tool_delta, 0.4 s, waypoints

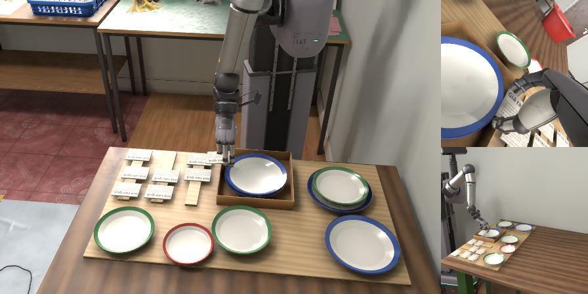R 31 704 845, 5 100 0, -10 1 -99, 48, tips 13 9 105, 20 68 106, 5 69 106, -8 34 52. Base. Camera 796, 0 62 78, 100 -1 0

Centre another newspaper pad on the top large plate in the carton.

R593506517500504500485t500504500i500498500m500498500r500500500 B500500500
